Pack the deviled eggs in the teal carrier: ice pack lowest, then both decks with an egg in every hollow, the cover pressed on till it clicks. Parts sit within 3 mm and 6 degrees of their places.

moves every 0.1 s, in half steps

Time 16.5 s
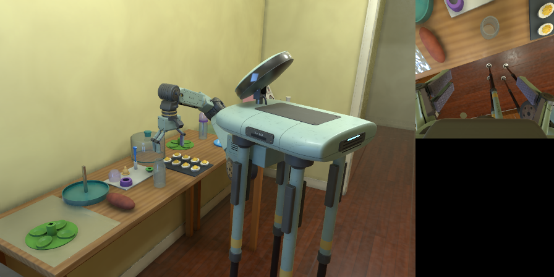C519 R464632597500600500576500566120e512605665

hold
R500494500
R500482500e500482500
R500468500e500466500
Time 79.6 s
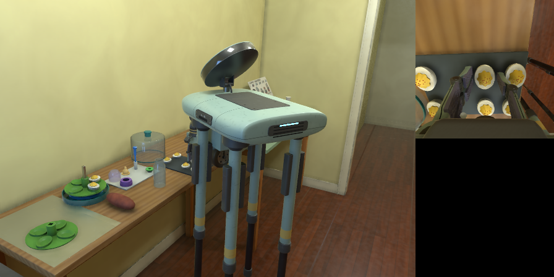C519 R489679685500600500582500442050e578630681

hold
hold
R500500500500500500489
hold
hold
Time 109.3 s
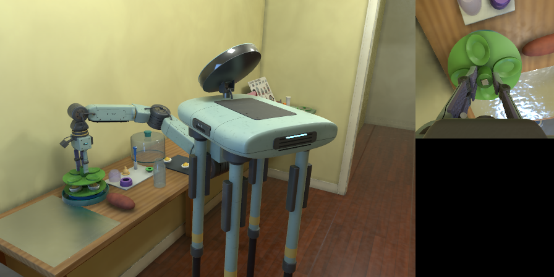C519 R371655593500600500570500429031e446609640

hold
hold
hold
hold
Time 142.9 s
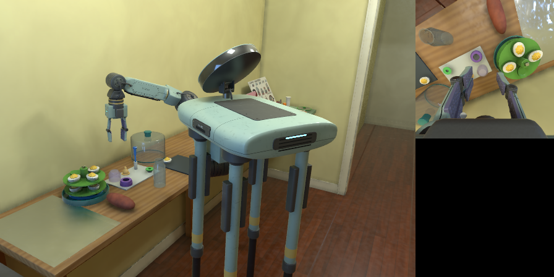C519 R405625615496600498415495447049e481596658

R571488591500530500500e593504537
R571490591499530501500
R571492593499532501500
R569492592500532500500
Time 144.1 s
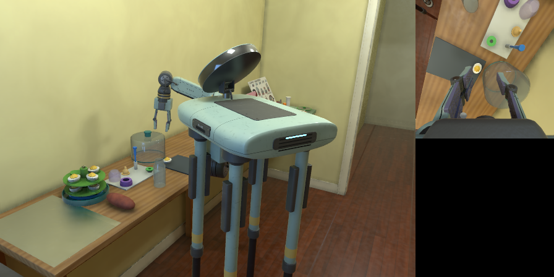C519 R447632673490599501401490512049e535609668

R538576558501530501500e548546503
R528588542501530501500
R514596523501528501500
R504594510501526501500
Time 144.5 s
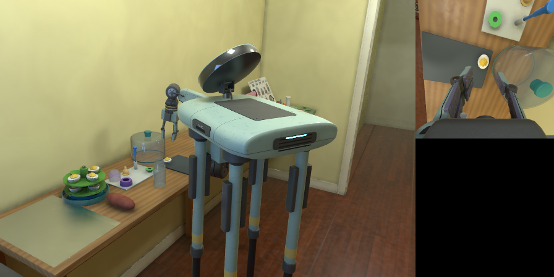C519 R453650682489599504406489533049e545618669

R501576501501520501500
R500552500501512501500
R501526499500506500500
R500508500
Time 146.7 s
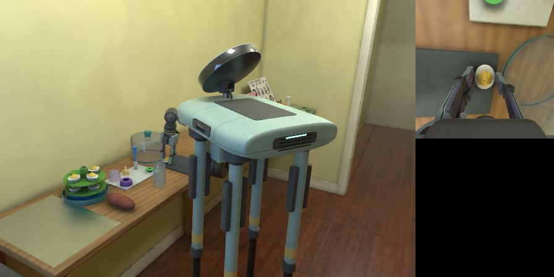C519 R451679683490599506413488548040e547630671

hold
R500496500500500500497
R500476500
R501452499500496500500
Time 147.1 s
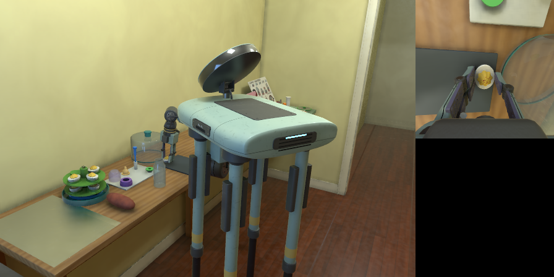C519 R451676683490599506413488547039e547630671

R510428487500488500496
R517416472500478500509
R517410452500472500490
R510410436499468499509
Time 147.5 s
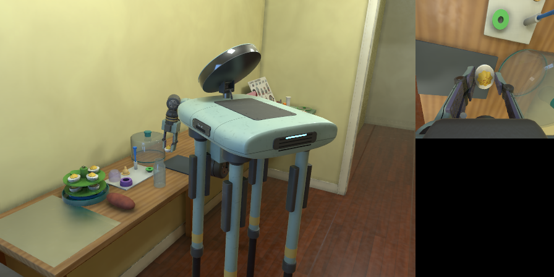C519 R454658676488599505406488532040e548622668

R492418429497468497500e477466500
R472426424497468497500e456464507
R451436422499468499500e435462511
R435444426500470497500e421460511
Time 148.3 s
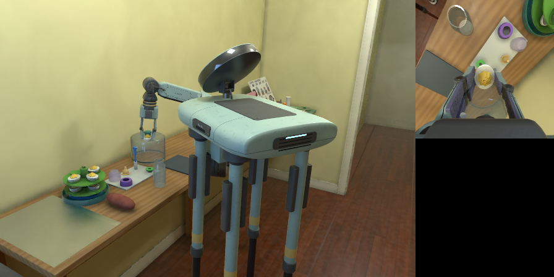C519 R432635647491600499401491490040e519605670

R410472438500470500500e394480490
R408476439500468500500
R405478439501468501500
R405478439501470501500
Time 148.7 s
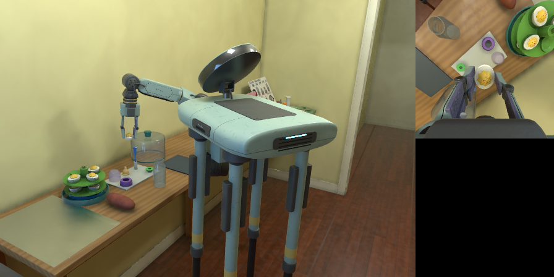C519 R410628633493600497407492464040e496601666

R407482438501470501500
R408488439500468500500
R405492439500468500500
R405496439500470503500e398508446
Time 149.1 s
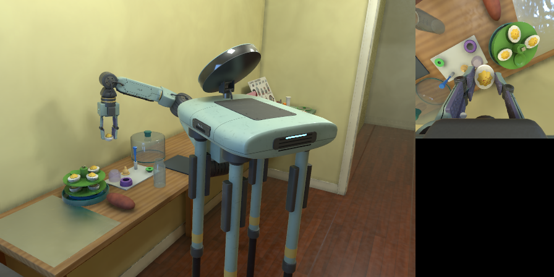C519 R390626619495600496418493444040e473599656

R405504439500470503500
R405516439501468501500
R410532443501468501500
R415548446501470501500
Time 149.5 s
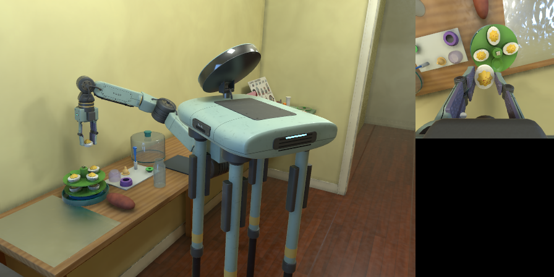C519 R370630606496600495433494426040e453602642

R429566458501472501500
R443576466501472501500
R463568480501478501500
R480550491500486503500
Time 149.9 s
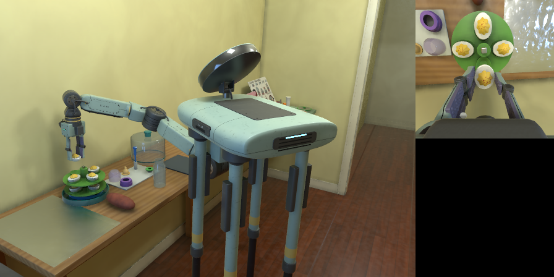C519 R360644600497600495447494415040e442609634

R494526500
R500510503500498500500
hold
hold
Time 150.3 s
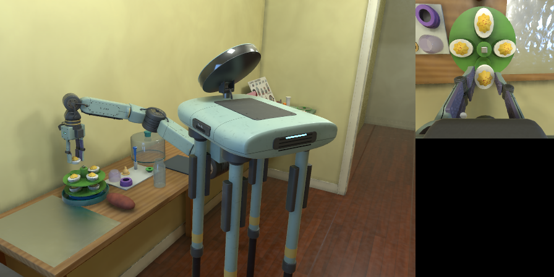C519 R360646600497600495449494414040e442611635

hold
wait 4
R501518501
R501538501
R499548501
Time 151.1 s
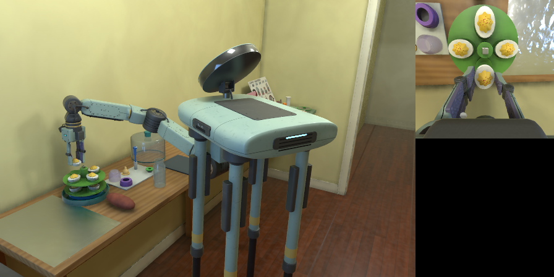C519 R360650600497600495449494414040e442613636

R500544500
R500534500
R500524500500500500510
R500514500500500500509
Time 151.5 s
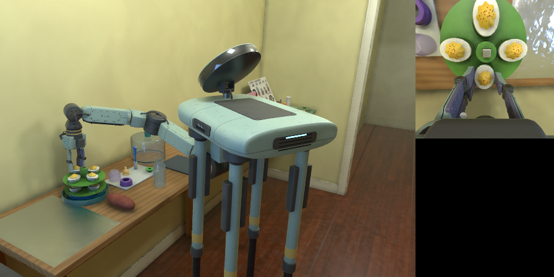C519 R360657600497600495449494414041e442616638

hold
hold
hold
hold
R500474500
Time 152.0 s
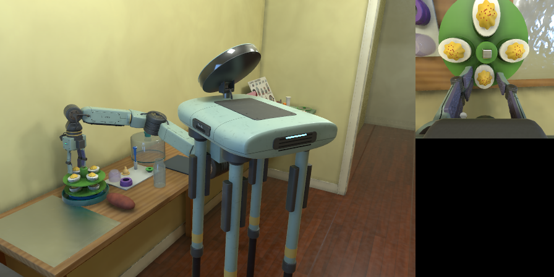C519 R360658600497600495449494414049e442617639

R501448501500498500519
R510430510497482497500
R520424525497464494500
R534426548497448492500
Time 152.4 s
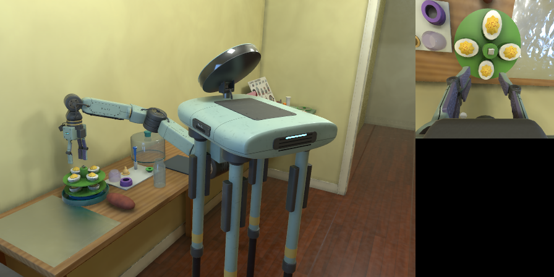C519 R361647601499600494456494410058e443611636

R549434567499440490500
R561454581500438489500
R565476588503438489500
R566498592503438489500e551482545
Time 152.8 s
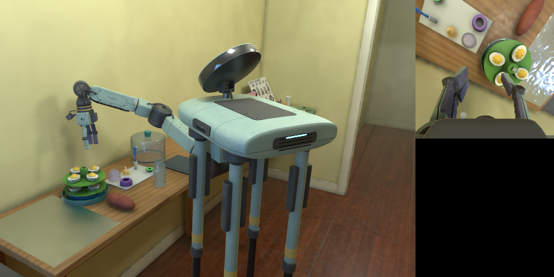C519 R374635618509599496503495400068e449608642

R566512595504438490500e559476548
R566520595504438490500e562484548
R564522595506436489500e561494547
R562520596507436490500e561496544
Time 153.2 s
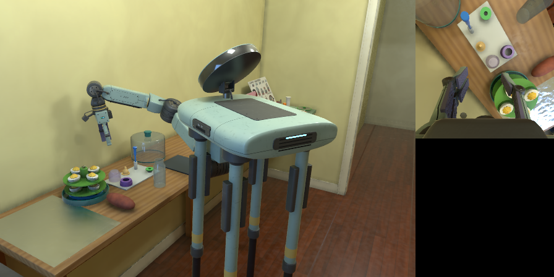C519 R388638638516599505547497412068e462604652

R564512598508436492500
R562500599510436493500
R558486598510436493500
R555474598508436494500
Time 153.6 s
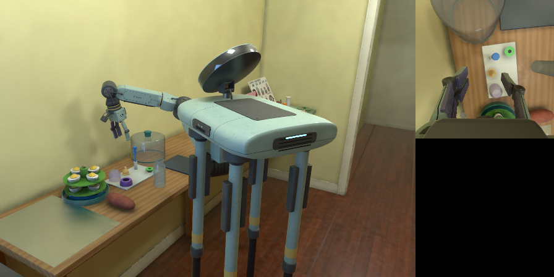C519 R401638659516597519581498442068e477604661

R554466596510438496500
R551462596511438497500
R551462596511436497500
R549466598511436500500
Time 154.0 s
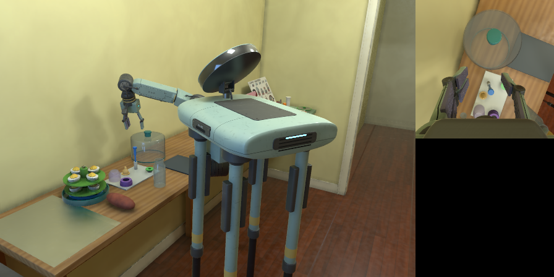C519 R410632677507595530598499479068e494602666

R548478596511438500500
R544500589510442501500
R537522576508448503500
R527536552507458501500
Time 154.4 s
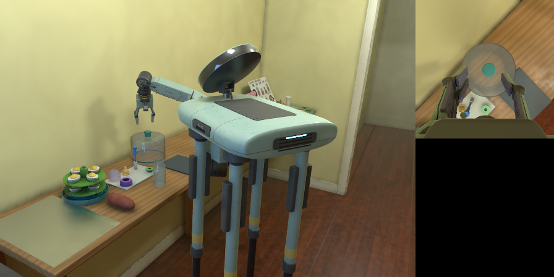C519 R421630699490592537596500527068e511607671

R513536527506470503500
R504522510504484501500
hold
R500502500
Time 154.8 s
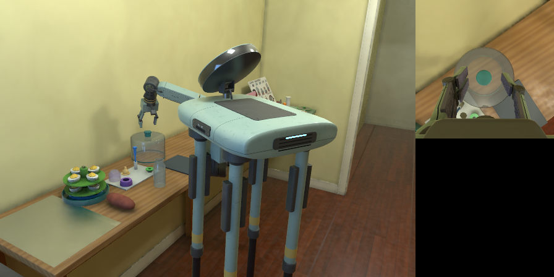C519 R423635702484591538592500540068e517611672

hold
hold
hold
R499518499
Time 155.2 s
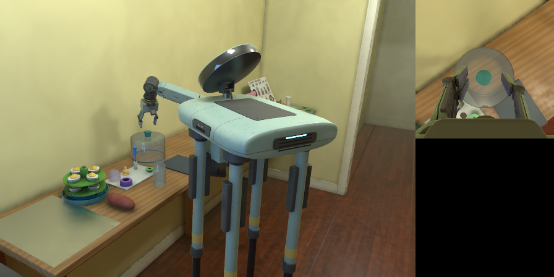C519 R423635702484591538592500540068e517611672

R499536499
R499544501
R500538500
R499534499
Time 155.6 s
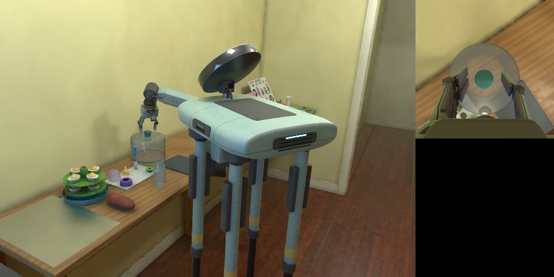C519 R423644702484591538592500540068e518615674

R499530499
R500518500
hold
hold
hold
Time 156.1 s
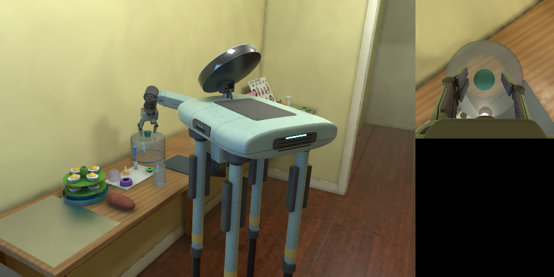C519 R423647702484591538592500540068e519617674

R500502500499500499462
hold
R500500500500500500500
hold
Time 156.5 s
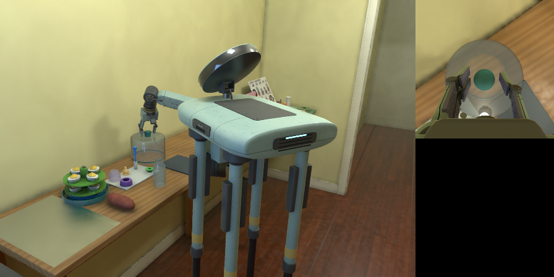C519 R423647702484591537592500540056e519617674

hold
hold
hold
hold
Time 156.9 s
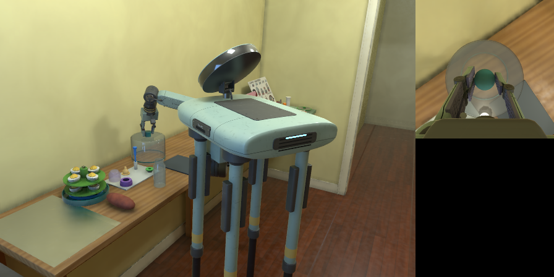C519 R423647702484591538592500540040e519617674

hold
hold
R500496500
R500476500
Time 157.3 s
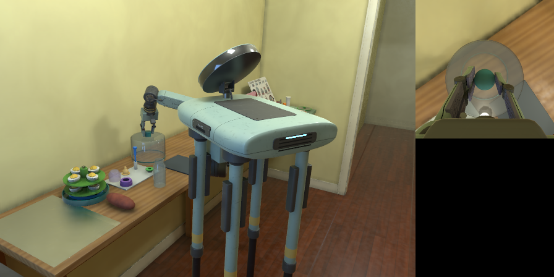C519 R423647702484591537592500540040e519617674

R500446500
R497414497500502500500e480464489
R496394493
R493386487501502501500
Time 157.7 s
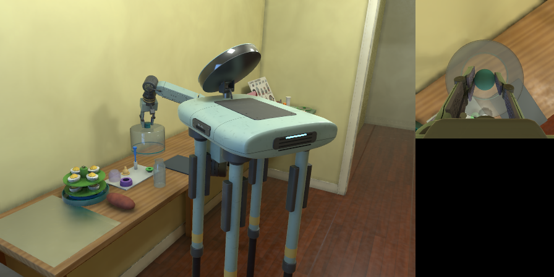C519 R422631702485592537592500539040e515609672

R487384479501500501500
R479392462501496501500
R469402446501490501500
R458424426503480500500
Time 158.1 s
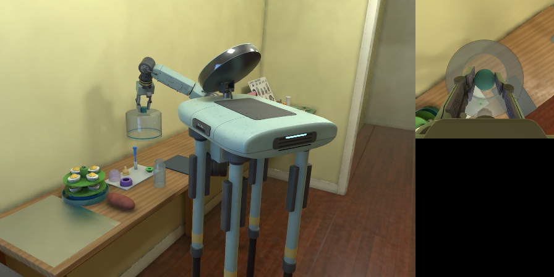C519 R418609694483591537591500542040e507597666

R451444414501474499500
R446466407500470500500
R445476402499468501500
R446484398500466500500
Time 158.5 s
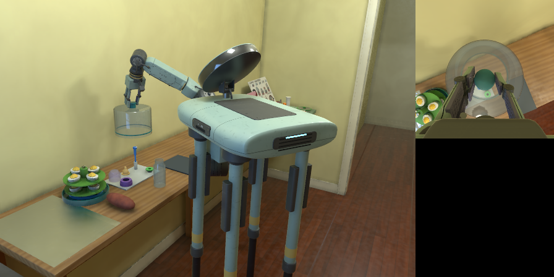C519 R407600675476591533580500560040e498592661

R445488394500464500500e453498487
R448490397500466500500e452500486
R446490395499466501500
R451490397499470501500
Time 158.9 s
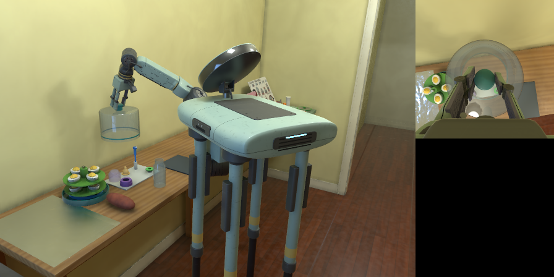C519 R397598655469591526565499576040e488591658

R452488395500470500500
R452488392500470500500e438498469
R453488391500472500500e434504467
R455494392499472501500e438504466
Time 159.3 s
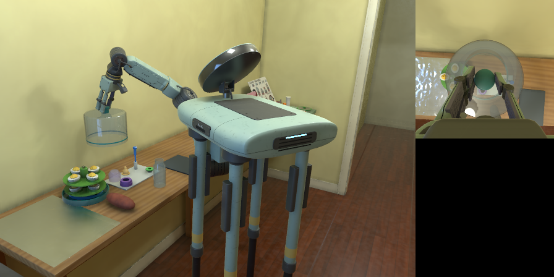C519 R385596630464592518544500590040e475591651

R456500391500472503500e442504462
R459512394501474501500
R459524400500474500500
R463540407500474500500
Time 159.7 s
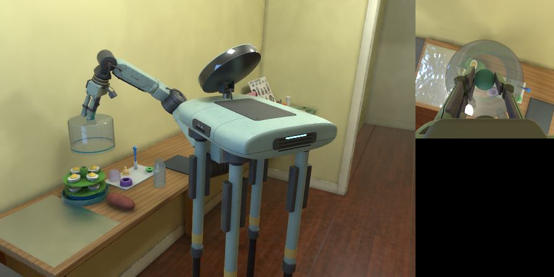C519 R376598607461591511526499597040e463592643

R469552418499476501500
R479548439499482501500
R486534460499488499500
R494516480
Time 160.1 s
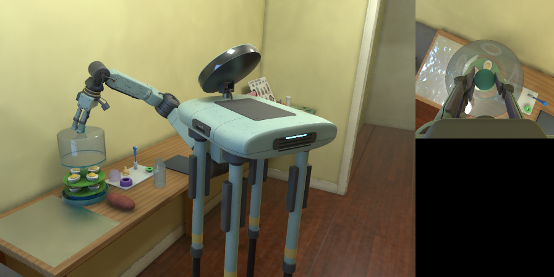C519 R371608594460591505512500599040e457596641

hold
hold
hold
hold
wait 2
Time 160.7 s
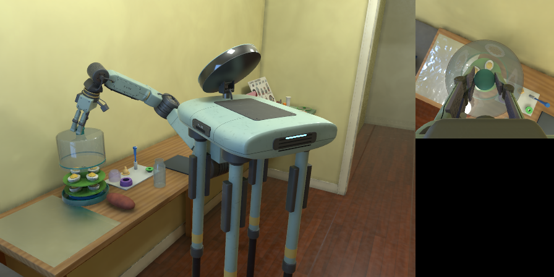C519 R371608593460592505512500599040e456596640

R500520500
R500542500
R499558501
R499562501
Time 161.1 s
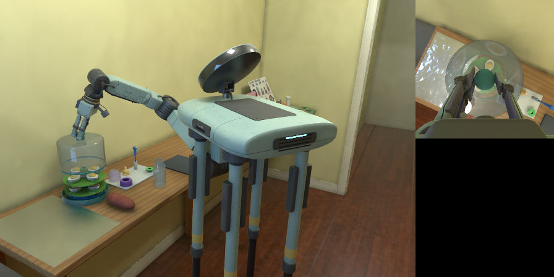C519 R371616593460591505512500599040e456599644

R500558500
R501548499
R503546500
R501546499
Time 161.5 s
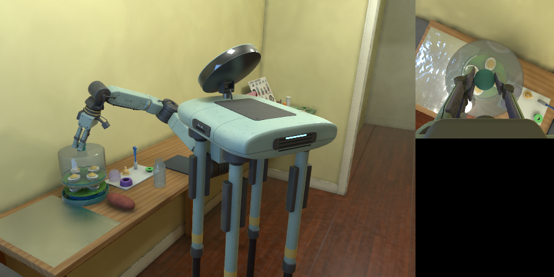C519 R371628593460591505512500599040e457605648

R499544496504500499500
R499542493508500500500
R501536493e490514501
R503530497503500500500
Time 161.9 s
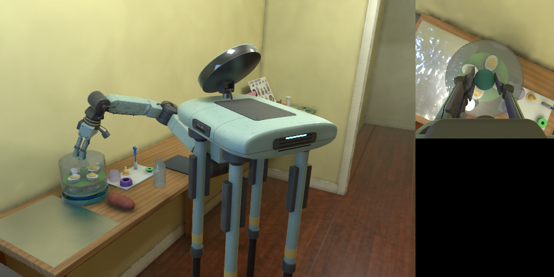C519 R371637592460591509512496599040e456607649

R500520500
R500508500
R500502497
R501500496
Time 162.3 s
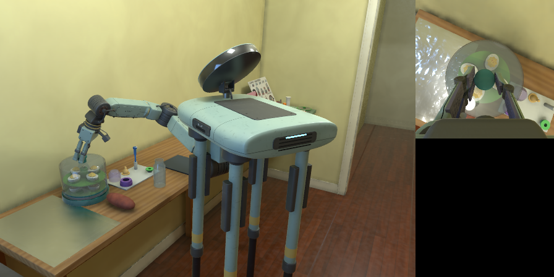C519 R371640592460591509512495599040e455609649

R500498494497498500500
hold
R499498499497500500500
R500500500497500500500
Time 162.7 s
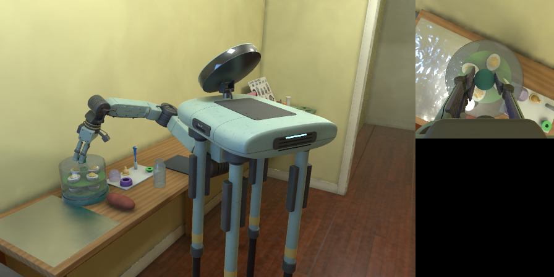C519 R370640591460591508511497599040e455609649

R500504500496500501500
R500508503
R501506507496500501500
R501504510
